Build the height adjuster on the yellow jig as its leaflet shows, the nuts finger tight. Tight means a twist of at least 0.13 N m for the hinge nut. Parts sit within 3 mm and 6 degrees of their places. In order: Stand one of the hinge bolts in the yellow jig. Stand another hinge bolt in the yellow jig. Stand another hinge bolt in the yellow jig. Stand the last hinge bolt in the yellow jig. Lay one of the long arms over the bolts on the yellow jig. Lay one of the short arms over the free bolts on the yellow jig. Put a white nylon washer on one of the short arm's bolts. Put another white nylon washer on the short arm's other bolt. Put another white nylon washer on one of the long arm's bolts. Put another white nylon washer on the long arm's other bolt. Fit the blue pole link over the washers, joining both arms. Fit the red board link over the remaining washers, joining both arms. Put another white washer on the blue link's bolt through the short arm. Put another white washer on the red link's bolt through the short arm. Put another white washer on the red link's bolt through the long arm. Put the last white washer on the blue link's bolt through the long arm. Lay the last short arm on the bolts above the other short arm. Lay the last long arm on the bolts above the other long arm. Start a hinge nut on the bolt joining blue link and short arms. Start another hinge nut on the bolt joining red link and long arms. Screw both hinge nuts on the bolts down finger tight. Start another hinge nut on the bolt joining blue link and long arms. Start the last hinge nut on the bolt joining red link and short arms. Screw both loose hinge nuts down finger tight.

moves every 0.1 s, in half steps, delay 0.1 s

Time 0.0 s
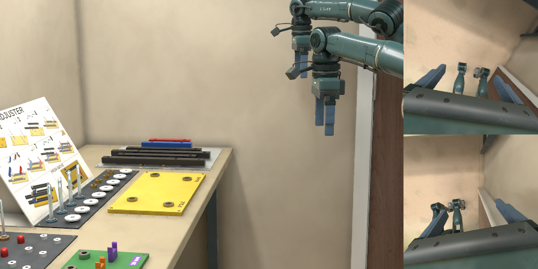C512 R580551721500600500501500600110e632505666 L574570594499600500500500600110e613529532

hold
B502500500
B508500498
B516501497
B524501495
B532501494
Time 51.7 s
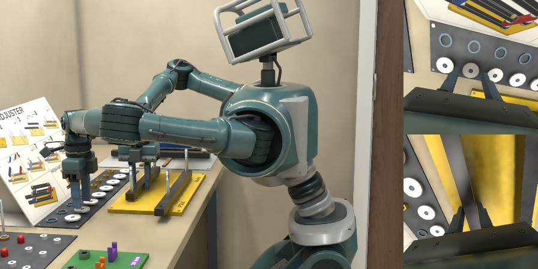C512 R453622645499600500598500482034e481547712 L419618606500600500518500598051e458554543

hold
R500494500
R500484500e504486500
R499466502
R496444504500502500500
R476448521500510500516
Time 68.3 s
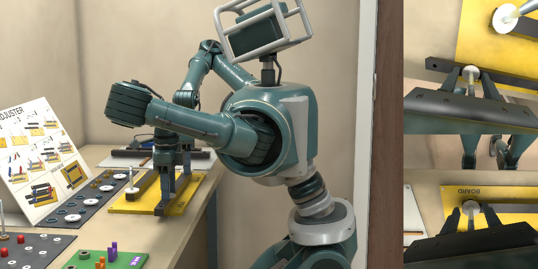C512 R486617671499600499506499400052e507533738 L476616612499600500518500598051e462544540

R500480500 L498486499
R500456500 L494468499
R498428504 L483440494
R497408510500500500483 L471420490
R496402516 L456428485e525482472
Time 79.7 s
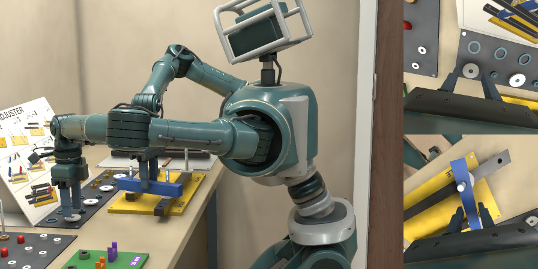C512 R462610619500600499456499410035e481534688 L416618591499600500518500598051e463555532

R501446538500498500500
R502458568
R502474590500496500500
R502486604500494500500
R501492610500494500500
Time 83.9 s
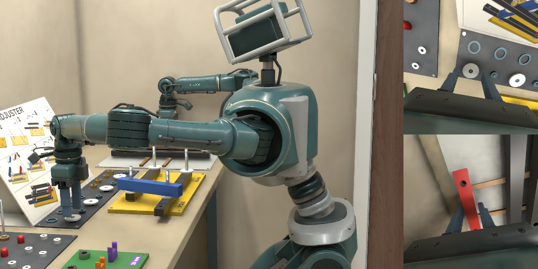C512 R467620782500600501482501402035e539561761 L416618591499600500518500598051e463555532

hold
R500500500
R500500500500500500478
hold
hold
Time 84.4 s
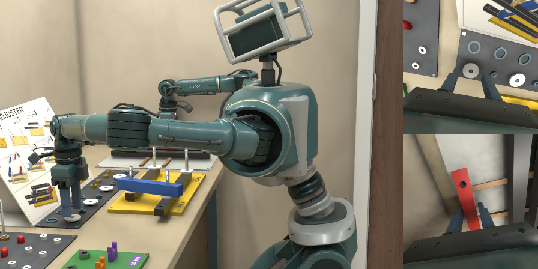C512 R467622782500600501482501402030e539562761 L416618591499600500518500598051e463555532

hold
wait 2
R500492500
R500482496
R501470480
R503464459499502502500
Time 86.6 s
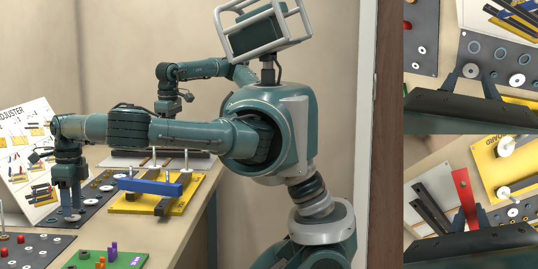C512 R472599704500600500462500407025e527545755 L416618591499600500518500598051e463555532

R505478400500506500500e445448450
R504484412499506502500e452460453
R503492432497506501500e463474461
R502502461e478488478
R500506487e492498494
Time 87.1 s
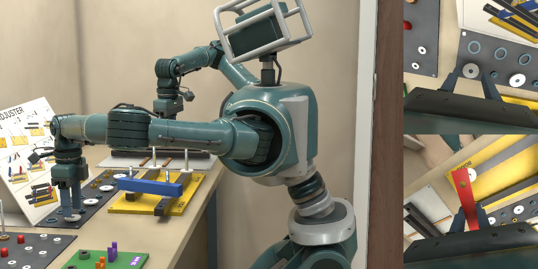C512 R473594679499600500456500410025e513534743 L416618591499600500518500598051e463555532

R500506500
hold
hold
hold
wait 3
R500502500
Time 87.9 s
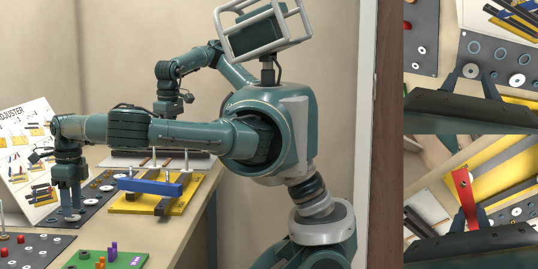C512 R473595677499600499456499410025e512534742 L416618591499600500518500598051e463555532

R501504498
R501510498
R500512500
R500512500
R500508500
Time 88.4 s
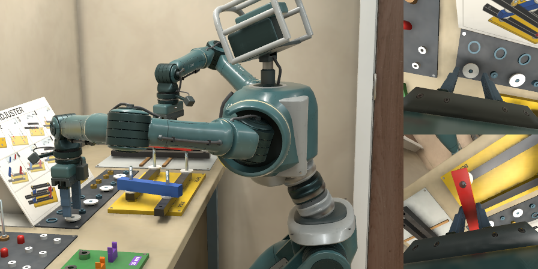C512 R473598677499600499456499410025e511534742 L416618591499600500518500598051e463555532

R500504500
hold
hold
hold
R500512500
R500528500
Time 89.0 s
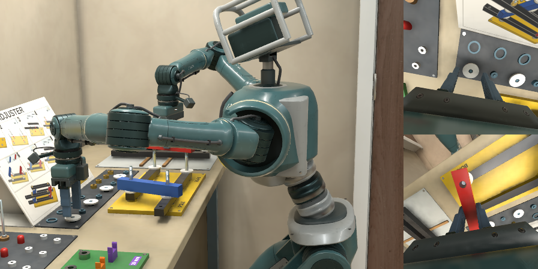C512 R473599677499600499456499410025e511535742 L416618591499600500518500598051e463555532

R500546500
R500554500
R500548500
R500536500
R500520500
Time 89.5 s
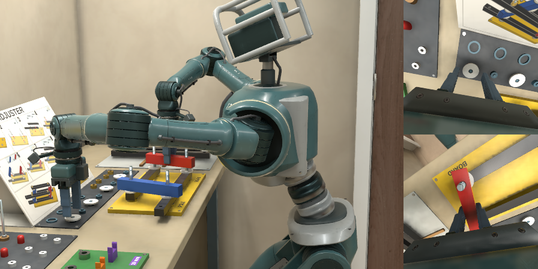C512 R473612677499600499456499410025e508540742 L416618591499600500518500598051e463555532

R502510501
hold
hold
hold
R500502500500500500510
hold
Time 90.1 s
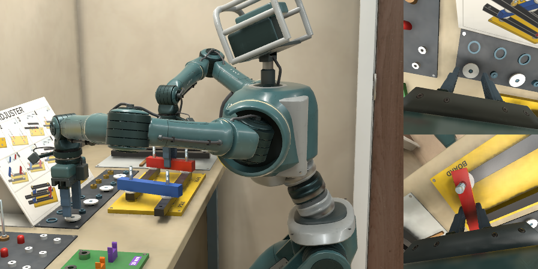C512 R473614677500600499456499410025e507541743 L416618591499600500518500598051e463555532

hold
hold
R500494500
R500484500e504486496
R496466498500498500500
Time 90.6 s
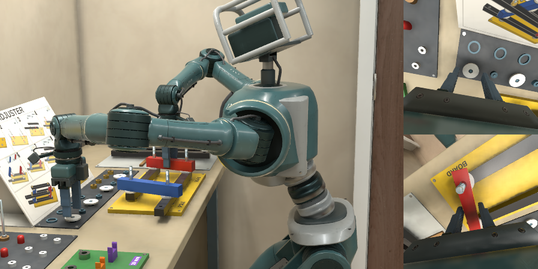C512 R473613677500600499456499410035e507541743 L416618591499600500518500598051e463555532

R491444496500494500500
R479436487500486500517
R462444478500476500500
R447460471500468500500
R443478467500462500500
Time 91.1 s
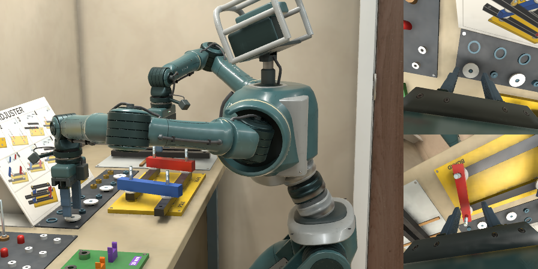C512 R467599674499600499469499405052e506536739 L416618591499600500518500598051e463555532

R439502465502462501500
R438522467502462501500
R438534467500462500500
R439538465499462502500
R439540465499462502500
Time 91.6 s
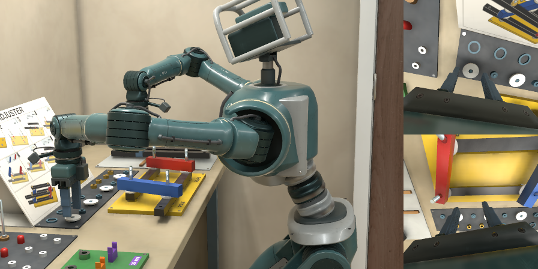C512 R450602665500600500506500400052e493539728 L416618591499600500518500598051e463555532

R438540467499460502500
R440538468499462502500
R440536468499462502500e464526446
R445536468500464500500
R451536473499470502500
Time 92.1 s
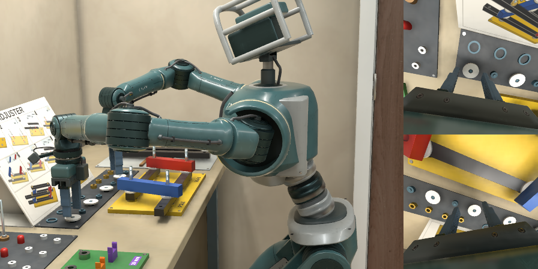C512 R433613656500600500542500409052e481547714 L416618591499600500518500598051e463555532

R466532483499480502500
R486522493
R496512498
hold
R500502500500498500500
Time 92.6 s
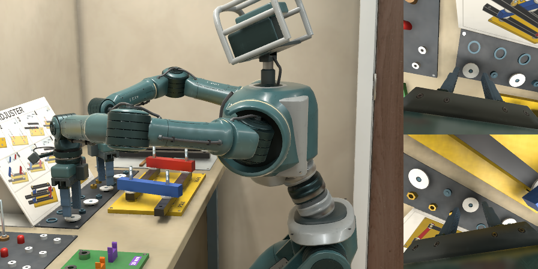C512 R427619652500600500553500415052e477553707 L416618591499600500518500598051e463555532

hold
hold
R500508500499502502500 L500508500
R500516500 L502518501
R499520502 L502522501
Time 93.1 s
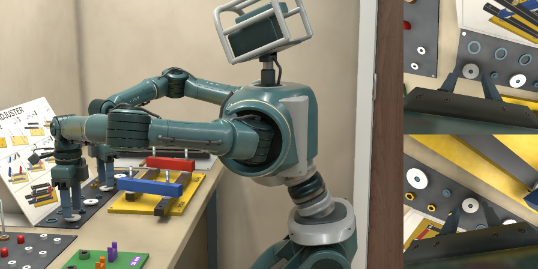C512 R427621652499600499553500415052e477553708 L416619591499600500518500598051e463556532

R499518502 L500518500501498498500
R500512500 L500510500
L500504500500500500500
hold
R500500500500500500476 L500500500500500500477
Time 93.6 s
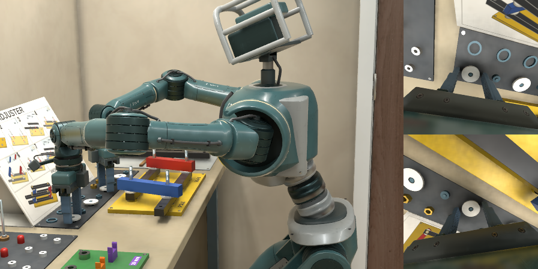C512 R427624652499600499553500415052e477555708 L416623591500600500517500599051e462557532

hold
hold
hold
hold
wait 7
R500490500 L500492500
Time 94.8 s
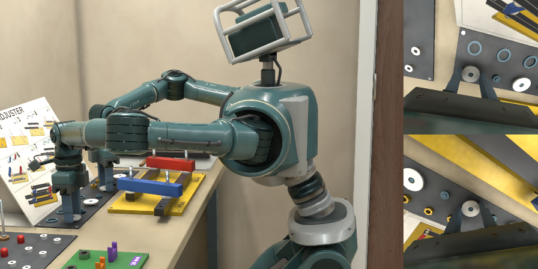C512 R427624652499600499553500415039e477555708 L416623591500600500517500599039e462557533

R504478502500498500500 L502482501
R517462515500492500500 L509470509e504480502
R533452532502484501500 L519460521
R551444550500474500500 L537452539
R562444560501466498500 L552450553
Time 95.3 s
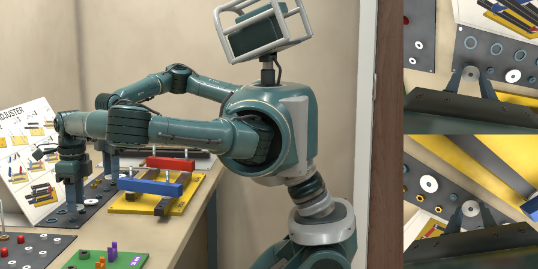C512 R432615657498600500560501420039e480551713 L420615594500600501517500599039e463554533

R568442565501464498500 L558448558
R570444566501464498500 L560448559
R571446567501464498500 L561448562
R570452566501464498500 L561450562e497460537
R562468560501466498500 L563458563
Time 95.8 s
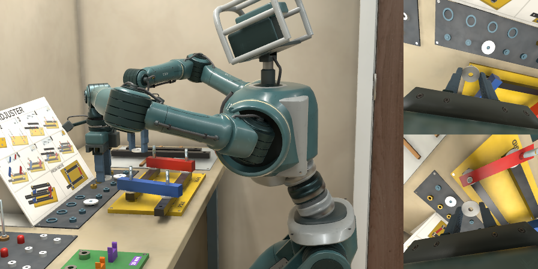C512 R451599675498600499584501445039e495544734 L436601610500600500517500599039e462546539

R552486548501474498500e552500544 L561468562
R529500528501486498500 L550484552
R509508509 L538498537
R502508501501498498500 L520506519
L505508507
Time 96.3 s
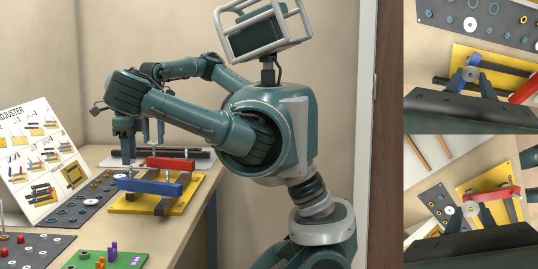C512 R461597684499600499591501460039e506544744 L450596624500600500517500599039e461539549

hold
L500502500
hold
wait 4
R500504500 L498504499
R497508501 L498508499499500502500
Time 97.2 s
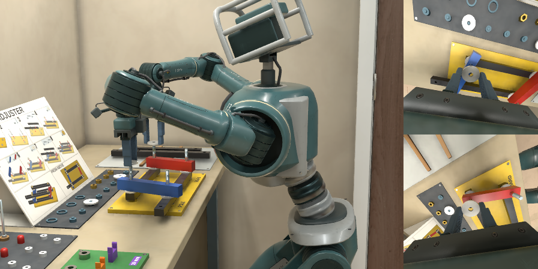C512 R461598683499600500592501460039e506545744 L450597624500600500517500599039e460539550

R497512501 L500512500
R500514500 L500514500
R502514501 L500514500
R500512500 L500512500
hold
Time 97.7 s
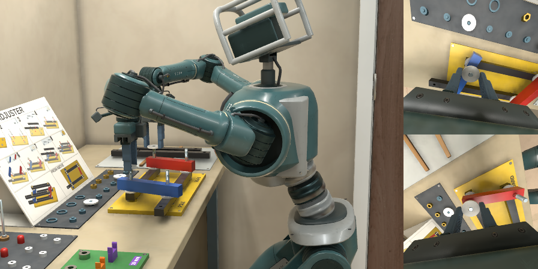C512 R460601684499600500592501460039e506546744 L450600624499600500517500599039e460540550

hold
hold
R500512500 L500512500
R500524500 L501524498
R500530500 L500530500
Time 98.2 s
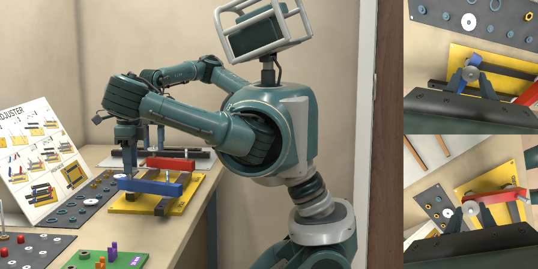C512 R460603684499600500592501460039e505547744 L450602624499600500517500599039e459541550

R500528500 L500528500e496506503
R500520500 L500520500
R500510500 L500510500
R500504500
L500502500
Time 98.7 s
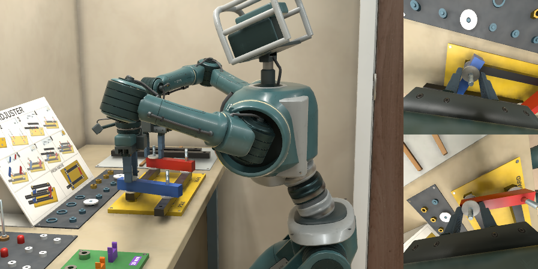C512 R460609684499600500592500460039e504549744 L450608624499600500517500599039e458543550

hold
hold
R500502500500500500512 L500500500500500500512
hold
hold
hold
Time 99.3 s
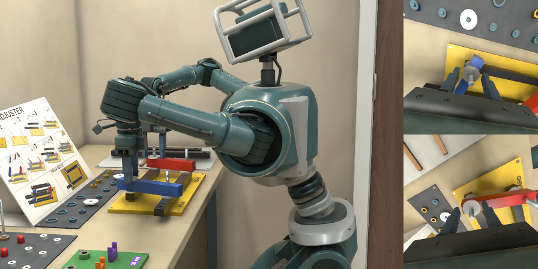C512 R460608684499600500592500460051e504549744 L450608624499600500517500599051e458543550

R503500499 L498496499
R503492499 L494484499
R500480500 L483474498
R496462500 L451482495
R487448500500496500495 L420502491
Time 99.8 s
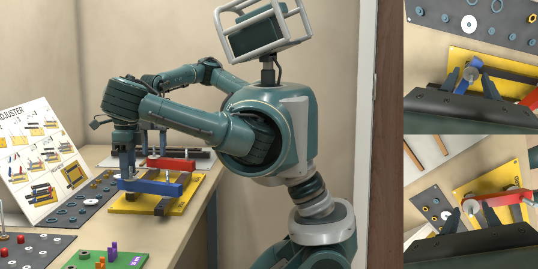C512 R460605684499600500592500460051e505549744 L447604624499600500517500599051e459542550

R465444498500488500500 L409530490
R444454496500482500500 L413550490e485528517
R432498497498480499500 L428556493
R429544498500478500500e461518471 L445552495
R434574498500480500500e460528473 L468538497
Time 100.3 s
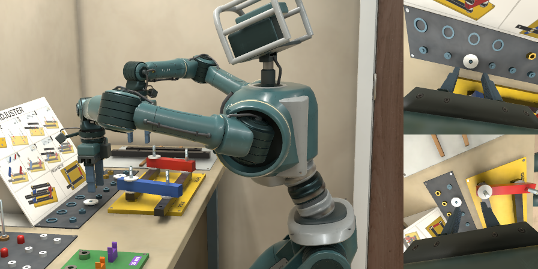C512 R447598683500600499596500473046e500546739 L424614621500600500517500599051e455549554

R438584498499480502500 L490520497
R449580499501484503500 L500508500
R459570497501488503500
R477546497500492500500
R493524501 L500500500500502500500
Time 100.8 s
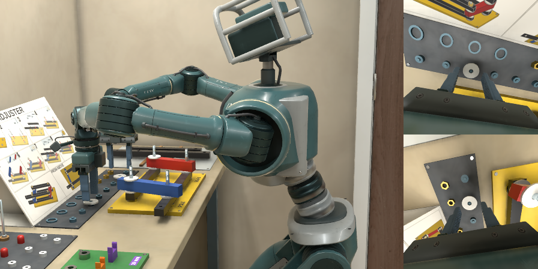C512 R433618683500600499599500488046e490555732 L422618621499600500517500599051e454552555

R499508502
hold
hold
hold
R501508498499500502500 L501508503
R501518498501500503500 L501516503500498500500
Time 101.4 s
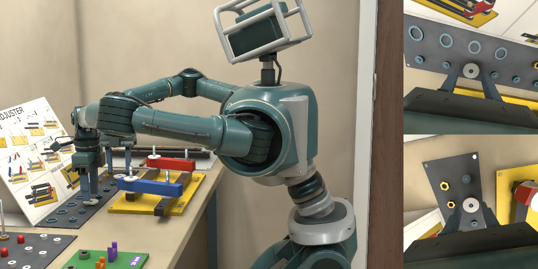C512 R433619683500600499599500489046e489557732 L422618621499600500518500598051e454552555

R501522498 L502520501
R501518498 L502518501
R500512500 L500512500
hold
L500500500
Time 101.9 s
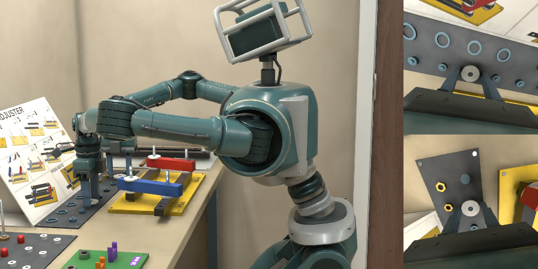C512 R433624683499600500599501489046e489559732 L422623621499600500517500599051e454554555

R500500500500500500482 L500500500500500500477
hold
hold
hold
hold
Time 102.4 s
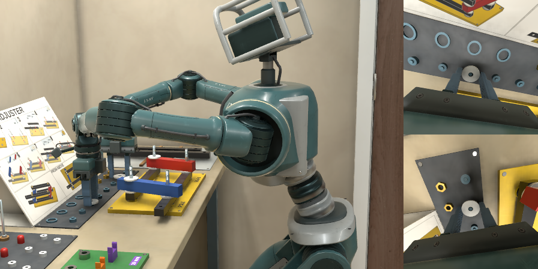C512 R433624683499600500599501489039e489559732 L422623621499600500517500599039e454554555

hold
R500492500 L500490500
R502480501 L503476499
R510460498500496500500 L517456497
R522444496500492500500 L534440495
R540428491500486500500 L552426490
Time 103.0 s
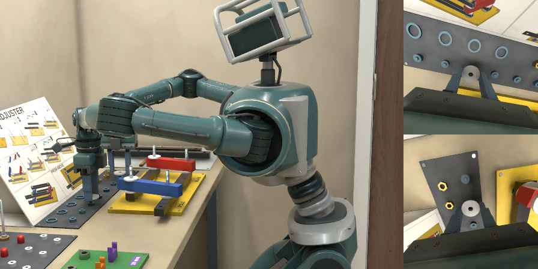C512 R434619683499600500600501490039e490557733 L423618621499600500517500599039e454552554

R552422490500480500500e528458516 L566422488500500500500
R560420488500478500500 L576422487
R564428488501476498500 L581432487e529458470
R575452484501472498500 L590454485e529466470
R586478480499468497500 L603478482e525478468
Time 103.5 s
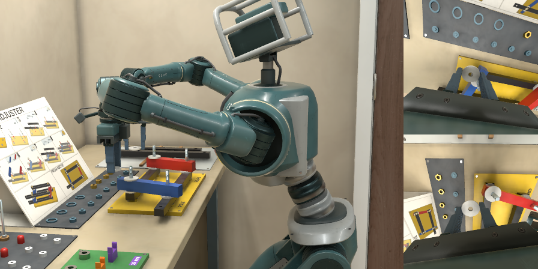C512 R448599679498600499600502508039e497547737 L442597618498600500517500599039e461541545

R590492480499466497500 L607492482e522482473
R595496480501464498500 L607496482e521482477
R597498481501464498500 L598502484e518486482
R593500480499466497500 L578506488e512490490
R576504482499470497500 L544510493e504496496
